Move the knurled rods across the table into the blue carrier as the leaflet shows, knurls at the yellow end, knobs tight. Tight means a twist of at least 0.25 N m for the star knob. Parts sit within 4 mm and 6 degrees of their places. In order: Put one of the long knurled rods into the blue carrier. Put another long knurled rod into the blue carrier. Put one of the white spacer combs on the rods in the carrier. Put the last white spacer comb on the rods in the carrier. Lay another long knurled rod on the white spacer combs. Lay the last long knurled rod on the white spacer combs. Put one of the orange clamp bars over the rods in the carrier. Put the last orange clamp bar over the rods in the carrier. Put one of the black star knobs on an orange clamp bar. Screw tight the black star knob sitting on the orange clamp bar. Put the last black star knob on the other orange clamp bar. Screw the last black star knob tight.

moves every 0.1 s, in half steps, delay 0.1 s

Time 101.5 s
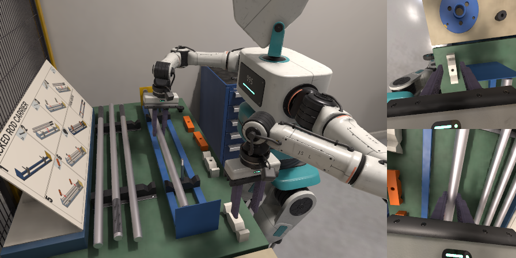C531 R467646480490599497405490472025e486586556 L537641378500600500405500470048e603583341

R502548500
R502532500
R502516500
R502502500
R500498500
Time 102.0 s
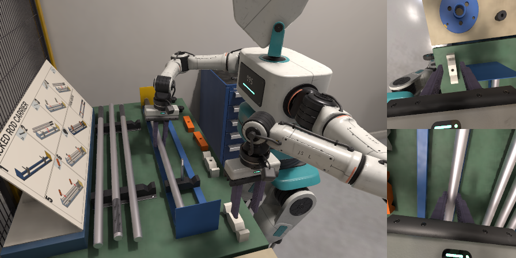C531 R467657480490599497405489472025e486592556 L538641378500600500405500470048e603583341

hold
hold
R500494500
hold
hold
hold
R502492500
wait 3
R500500500500500500515
hold
hold
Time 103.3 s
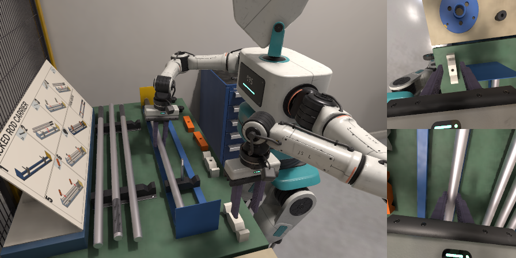C531 R467657480490599497405489472025e486592556 L538641378500600500405500470048e603583341

hold
hold
hold
R502496502
R502476502
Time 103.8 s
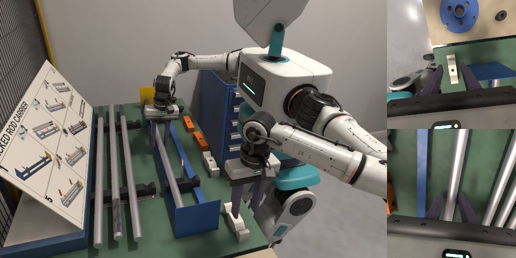C531 R467657480490599497405489472040e486592556 L538641378500600500405500470048e603583341

R502452500
R498424498
R487408494
R469422487
R450454478
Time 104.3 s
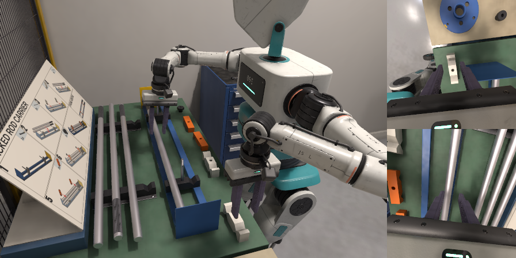C531 R465639479490599497405489472040e486585555 L538641378500600500405500470048e603583341

R426494470
R413526466
R409546465500500502500
R415552468
R437548478
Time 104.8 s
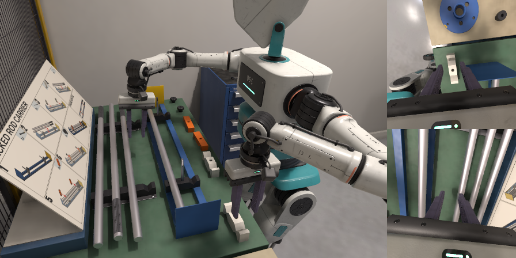C531 R444642471491600497404491472040e483584541 L538641378500600500405500470048e603583341

R463538488
R483522495
hold
hold
hold
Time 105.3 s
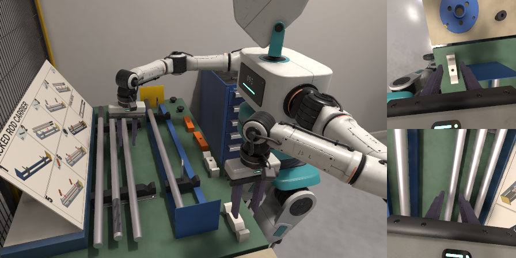C531 R437649468490599497405490472040e483587534 L538641378500600500405500470048e603583341

R498516498
R496532499
R496544499
R496546499
R496536499
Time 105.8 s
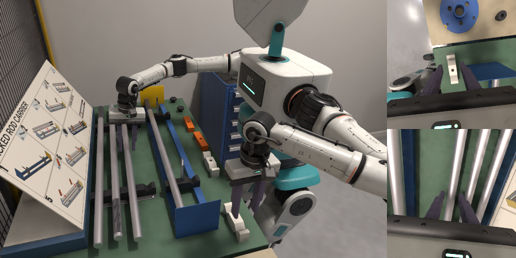C531 R436656468490599497405489472040e483590534 L538641378500600500405500470048e603583341

R498524498
R500512500
R500504500
hold
R500500500500500500461
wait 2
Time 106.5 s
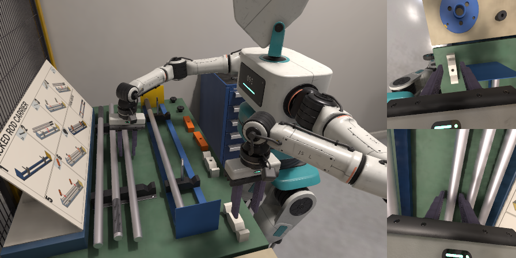C531 R436661468490599497405489472040e483592533 L538641378500600500405500470048e603583341

hold
hold
hold
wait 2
R500480500
R500456500
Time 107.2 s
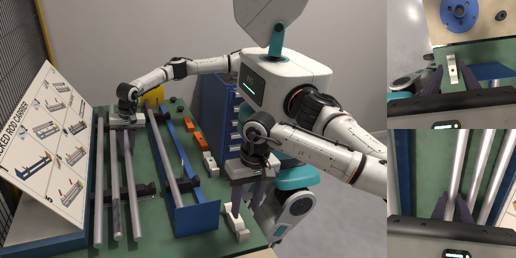C531 R436661468490599497405489472025e483592533 L538641378500600500405500470048e603583341

R506428501
R521414505
R543410515
R563418522
R578434527
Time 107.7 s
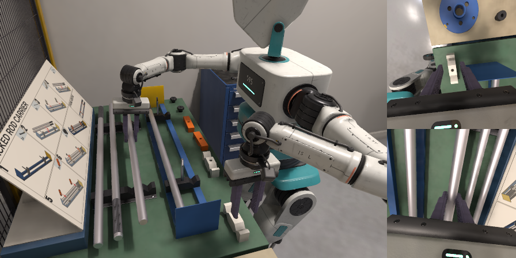C531 R444641471489599497404489473025e483583541 L537641378500600500405500470048e603583341

R586446530
R589448532
R589450532
R588450530
R588454530e512466536
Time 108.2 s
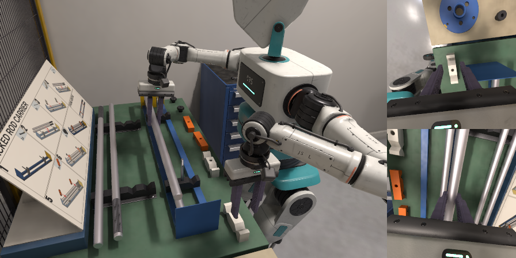C531 R468629480489599497404489473025e485579554 L537641378500600500405500470048e603583341

R580466529e514460534
R569482525e511478531
R547506516e507496515
R526524508e502512512
R511532502e499518504
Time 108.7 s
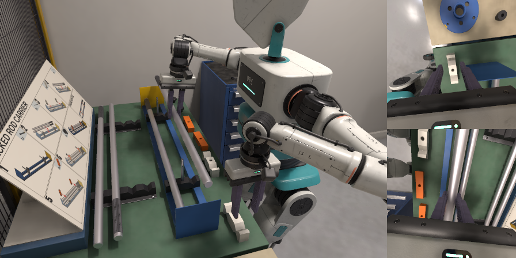C531 R483627485489599497405489472025e488574561 L538641378500600500405500470048e603583341

R504530499e499516504
R502516500e500504502
R502500500 L502500500
hold
hold
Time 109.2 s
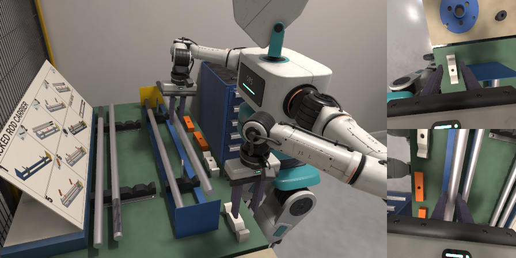C531 R484633485490599497405489472025e488578561 L538641378500600500405500470048e603583341

R500504500
R502518500
R502530500
R502536500
R500548500
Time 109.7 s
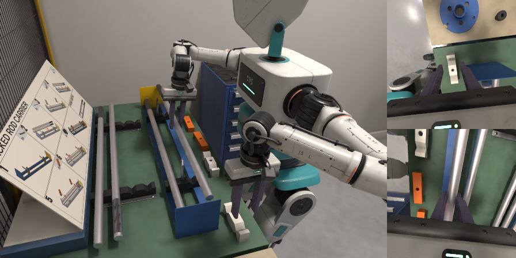C531 R484640485490599497405489472025e488580562 L538641378500600500405500470048e603583341

R500560502
R502558500
R502548500
R502532500
R502516500
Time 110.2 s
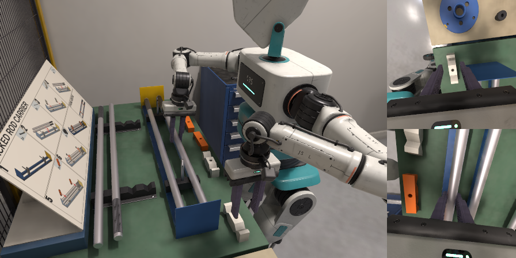C531 R484657485490599497405489472025e488590562 L538641378500600500405500470048e603583341

R502502500
R502500500
hold
hold
R500494500
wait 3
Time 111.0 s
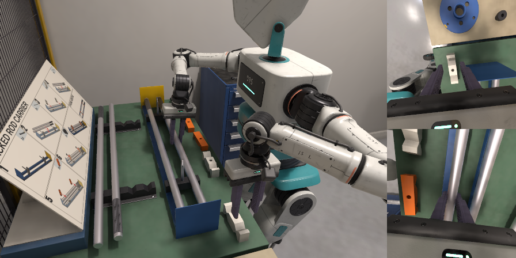C531 R484657485490599497405489472025e488590562 L538641378500600500405500470048e603583341

hold
hold
hold
hold
R500500500500500500515
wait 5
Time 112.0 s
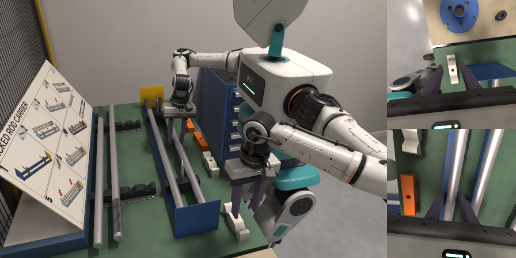C531 R483657485490599497405489472040e488590562 L538641378500600500405500470048e603583341

R502496502 L500498500
R504480501 L500490502
R508458499500500500509 L499482504
R517432493 L496482511
R528416485502500500500 L494486515
R542426475502500498500 L494496523
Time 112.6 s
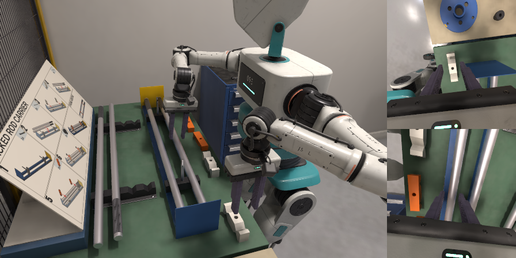C531 R486648485490599497405489472040e488586562 L537638379499600500405499470048e601583341

R554448460501500496500 L492504528
R564480449503500493500 L492514526
R573508439503502491500 L493526521
R574528433501502492500 L495536517
R572542433501500494500 L498540511
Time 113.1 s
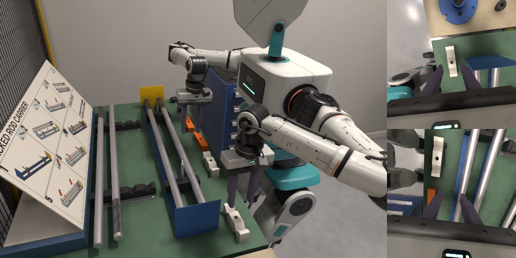C531 R501637473494600499404494473049e484580545 L535641385500600500405500470048e595582340

R569548438501500494500 L499538506
R562548445499502494500 L499534504
R544542462499500496500 L498524502
R525530478 L500516500
R511516490500500498500 L500508500
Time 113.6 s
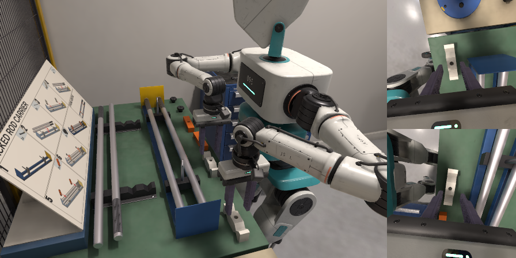C531 R519650457499600501404499473049e484587522 L535651387500600500405500470048e593583340

hold
hold
R500502500 L500502500
R500514500 L498514502
R500528500 L496526503
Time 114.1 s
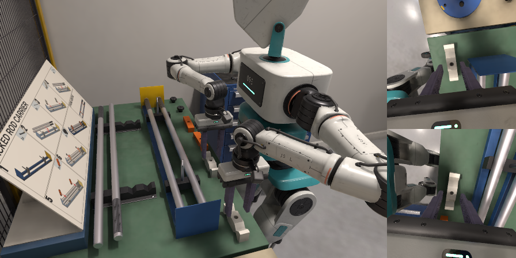C531 R520652456500600500404500473049e484587522 L535651387500600500405500470048e594583340

R500536498 L498536502
R500538498 L500540500
R500532500 L500532500500500500500
R500522500 L500520500
R498510500 L500510500
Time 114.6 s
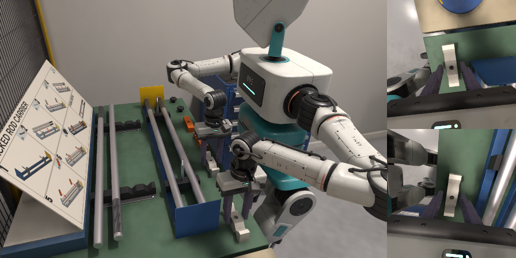C531 R520661456500600501404500473049e484592522 L535660388500600500405500470048e592585340

L500504500
R500500500
R500500500498500500460 L500500500500500500460
R500500500500500500460 L500500500500500500460
R500500500500500500460 L500500500500500500460
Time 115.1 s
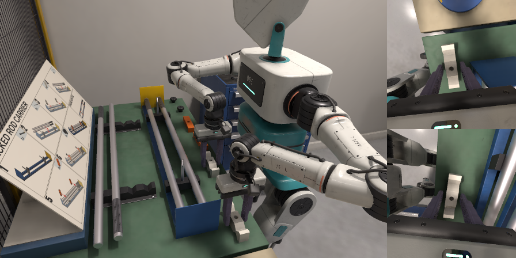C531 R519662456500600500404500473049e484593522 L535662388500600500405500470048e592585340

hold
R500500500500500500470 L500500500500500500460
L500498500500500500490
L500498500500500500490
L500500500500500500490
L500500500
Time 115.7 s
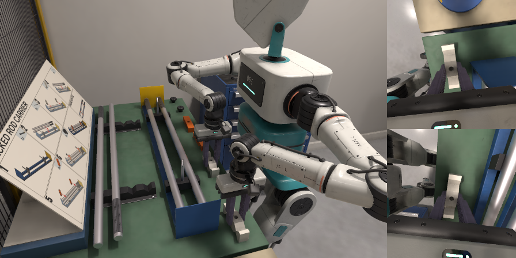C531 R519662456500600500404500473030e484593522 L535662388500600500405500470029e592585340

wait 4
R490482514500508500500 L498480500
R479462532500516500500 L496458503500498500500
R461452557500528500500e490464573 L493436507500492500500
R446450576500538500500e494464598 L486420513500484500500
R439450585500544500500 L475416522500472498500
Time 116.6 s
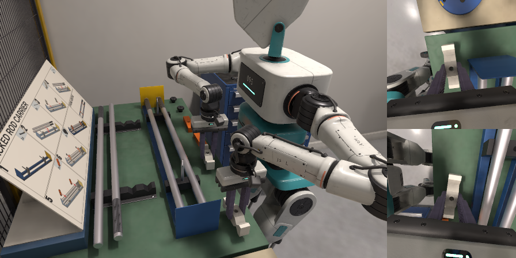C531 R515655463499600500401499485030e483589531 L534653388500600500405500467029e591584340

R436452590502546500500 L465418532500462498500e430466504
R434454592502548500500 L456428538500452500500e422460509
R434456592502548500500 L450440543500446500500
R436458592502546500500 L449454545500444500500
R434458592500546500500 L446464543500444500500
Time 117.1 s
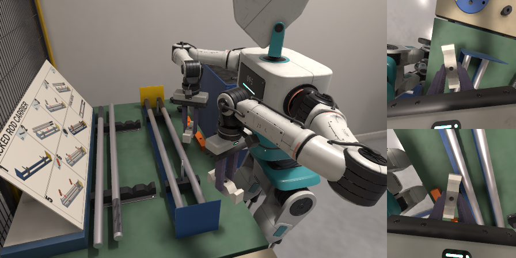C531 R497642488500600500404500529030e488582562 L524632397500600500425500434029e573575342

R434458592500548500500 L446470543500442500500
R436456592502548500500 L447472545500442502500
R434458590502546502500 L447474545500444502500
R434458590502546502500 L448476543502444502500e445470538
R434460592502548500500 L449480545502442502500e450470539
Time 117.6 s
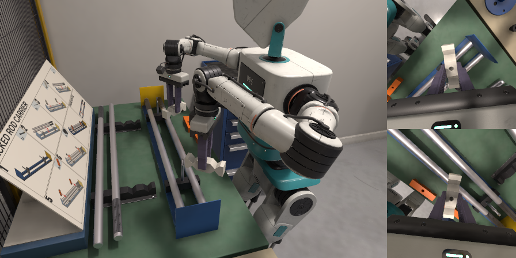C531 R479631513500600499427501568030e501579584 L509624410500600499470499405029e553567350

R434462592502548500500 L449484545500444502500e450474541
R436472590502546502500 L452494541500450500500e456482538
R441482583502544502500 L459502533500456502500
R455500560500532502500 L471512523500468502500
R473514535500518502500 L484518513500482502500
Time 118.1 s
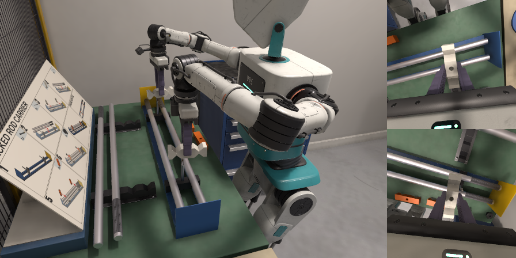C531 R461622540501600499467501594030e509578593 L495621422500600500523499403029e538561362

R489514516502508502500 L493514505
L498504502502498500500
L502500500
L502500500500500500500
R500502498
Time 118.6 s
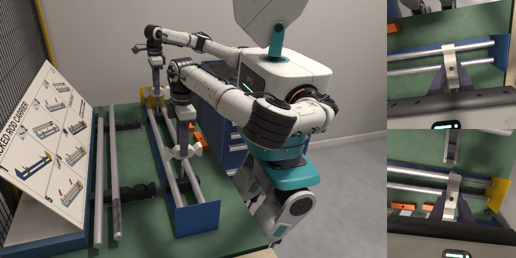C531 R458624543500600500472500596030e510578593 L493624423500600500528500404029e538562362

R500512498 L498508498500500498500
R500524498500498500500 L495520497
R500532498 L495532497500500498500
R500540498 L500540498
R500554500 L500552502
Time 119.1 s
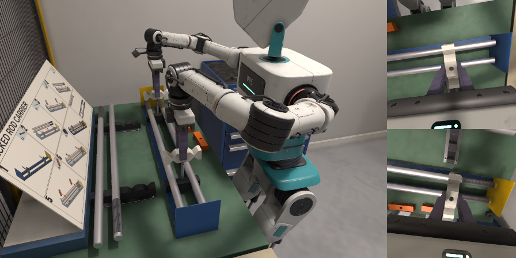C531 R458630543500600500471500596030e510581594 L493629422502600500528499404029e537565362

R500564500e510512509 L500564500
R500566498e507510507 L500566500
R500554498 L500556500
R500536498 L502540500
R500522498 L500524500
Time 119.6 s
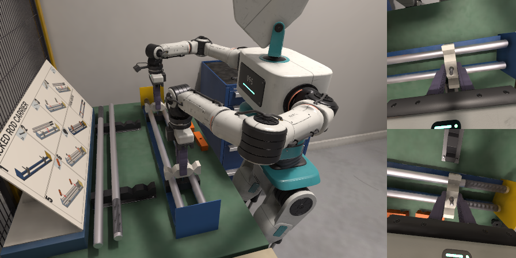C531 R458645543500600500471500596030e512583595 L493644422502600500528499404029e535571362

R500510498 L500510498
R500502498
L502500500
hold
R500500500500500500500
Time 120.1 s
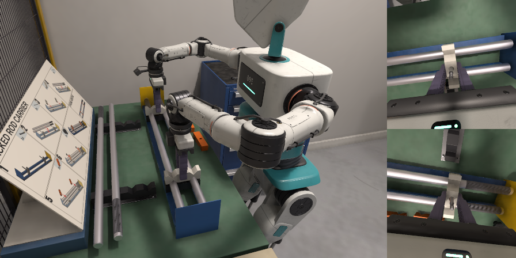C531 R458648543500600501471499596030e512584595 L493647422501600500528500404029e535573361

hold
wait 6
R500500500500500500518 L500500500502500498518
hold
hold
L502502500
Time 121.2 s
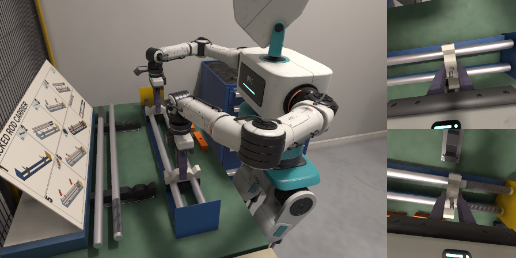C531 R458648543500600501471499596036e512584595 L493647422501600501528500404030e535573361

hold
hold
hold
R500486500498500500500 L500490500
R500466498498500500492 L500476500500502500500
R500438498 L502458502498506500500
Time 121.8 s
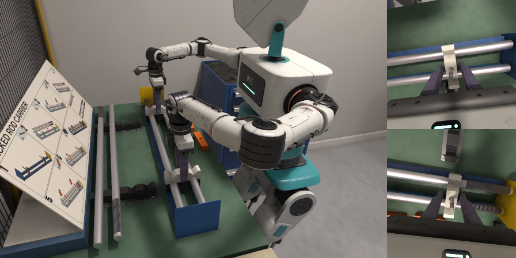C531 R458647543500600500471500596048e512584595 L493647422502600501528500404047e535573361

R500412498 L507442505498512500500
R497400492500504500500 L518434509500522500500
R491402483500512502500 L527430514502534500500
R483428462500522502500 L533438517500542500500
R474460442499536504500 L536450518500546500500e507474503
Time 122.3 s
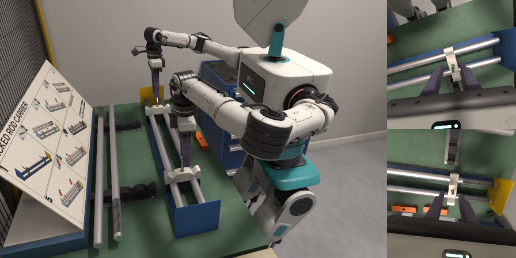C531 R457624541499600499476500597040e509578592 L497631424501600500511500401047e537567361

R465494425497546505500e458484452 L536462520500548500500e505478503
R459522412495554507500 L536468520500548500500
R456538406495558507500 L538474520500548500500
R455544404493558507500 L538478520502548500500
R455544404493558507500 L538480520502548500500
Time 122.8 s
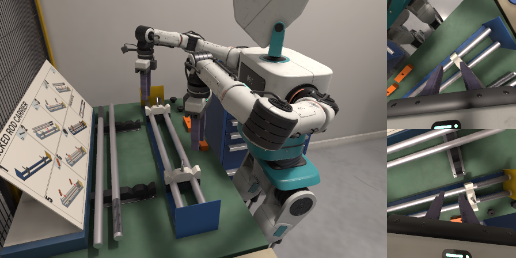C531 R448623520494600498520503598040e497575578 L507620430500600500466500406047e538562362

R456542406491560508500 L538482520500548500500
R455542404491560508500 L538484520500548500500
R455544404491558508500 L538484522500548498500
R455544404489558506500 L538484520500548498500e494488511
R456544406487558506500 L538484520500548500500
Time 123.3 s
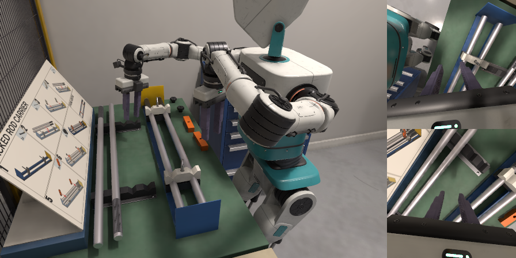C531 R434636491486599497573512568040e485580552 L518615436500600500424500435047e536560365

R458542410487554508500 L536488518500544500500
R460542418489548506500 L531494515500538500500
R468540441491536506500 L522500512500530500500
R480536467494520503500 L516506510500520498500
R490524488496508503500 L509506507502510498500
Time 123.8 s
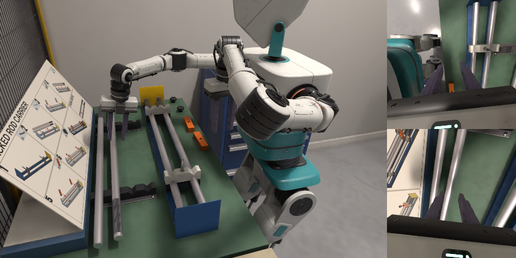C531 R425646471481598495593520531040e483584535 L526613440499600500407499464047e534559367

R495510497 L505504503502504500500
hold
hold
R500504500
R498516498
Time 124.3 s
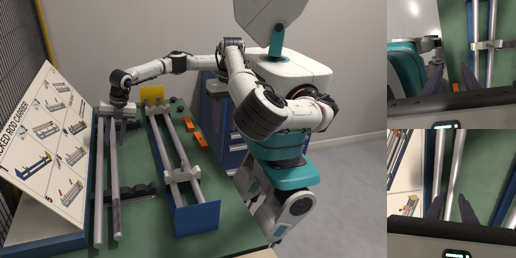C531 R424649469480598494594521527040e483586533 L527614441500600500405500469047e534560367

R493530497
R489540498
R489544498
R494538499
R496524499
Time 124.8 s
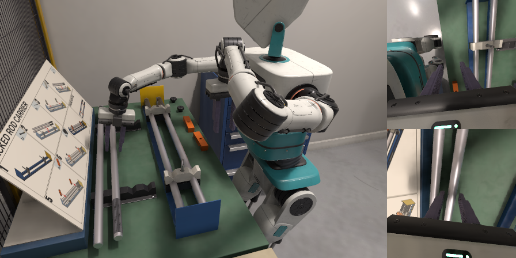C531 R422657469480598494594521527040e483590531 L527614441500600500405500469047e534560367

R498512498
hold
hold
R500500500500500500460
hold
hold
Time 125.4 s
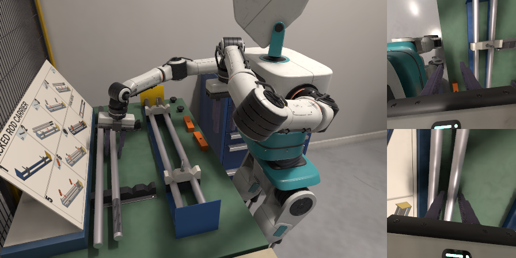C531 R421661468480598494594521527040e483591530 L527614441500600500405500469047e534560367

hold
hold
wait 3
R500476500
R500450500
R500414498
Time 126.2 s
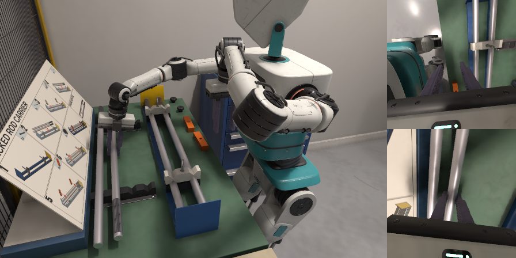C531 R421659469480598494594520528025e483590530 L527614441500600500405500469047e534560367

R504388499499498504500
R506378501500492510500
R511382502500486514500
R516386501499482518500
R518388501498480523500
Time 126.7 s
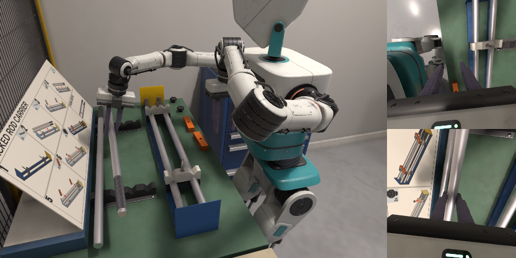C531 R423631469473596493589528535025e483576536 L527614441500600500405500469047e534560367

R521396503500478524500e510454545
R523404502502476526500e511456541
R521414503504474526500e512460536
R519422503506474523500
R517432503509474519500
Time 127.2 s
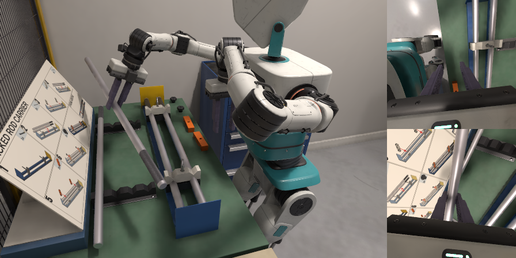C531 R428608469454588487572545553025e486567546 L527614441500600500405500469047e534560367

R516438501513472518500
R514444502515472516500
R515450504515472516500
R513456504514474514500
R512462502518474511500
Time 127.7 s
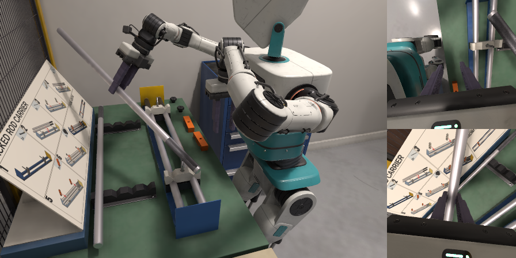C531 R432592470444581483543546578025e489560551 L527614441500600500405500469047e534560367

R511464502518474511500
R511468502518474509500
R509470505518474509500
R511474502518474509500
R511478502520474509500
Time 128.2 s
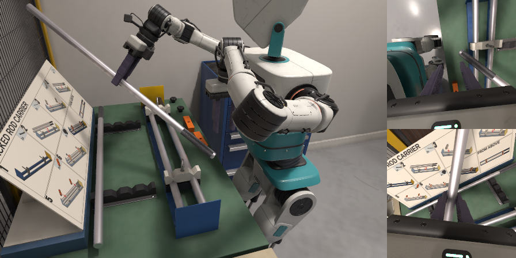C531 R434586471442580483518533593025e490556551 L527614441500600500405500469047e534560367

R509478503520474509500
R508480501519474507500
R509482503520476509500
R511486502520474509500
R509486503520474509500
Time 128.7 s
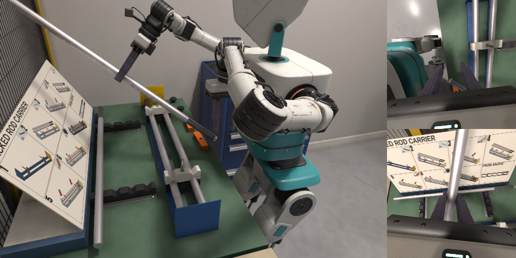C531 R436582471442579483490513599025e491554552 L527614441500600500405500469047e534560367

R509488503519474507500
R508492501519474505500
R508494501519474507500
R509496503519474507500
R509498503519472507500
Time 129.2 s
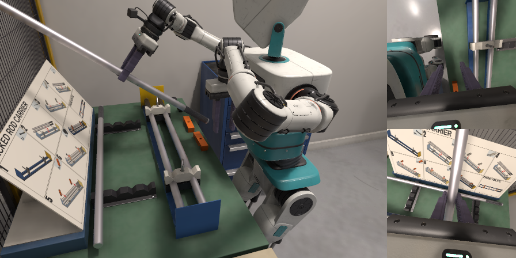C531 R437581472442579483463492592025e492553552 L527614441500600500405500469047e534560367

R509500503519472507500
R509502503519474507500
R509504503519474505500
R509508503521474505500
R509510503521474505500
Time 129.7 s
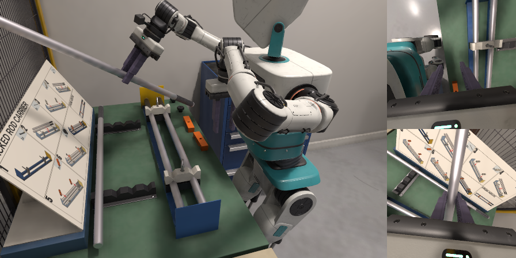C531 R439583472442580483439472574025e492553554 L527614441500600500405500469047e534560367

R511510502519474505500
R513512504519474503500e503498508
R517514503521472503500e503498506
R517516505520472501500e501500504
R519520505520474499500e499504504
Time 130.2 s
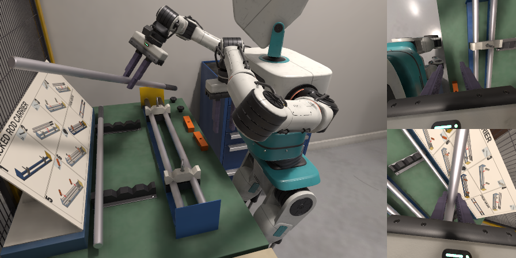C531 R442589473445582484422455543025e492554555 L527614441500600500405500469047e534560367

R521524507520474497500e499504504
R528526508519474495500e499506504
R532528509519474493500e499508504
R537534512518474489500e499508504
R541540513518474485500e496510503
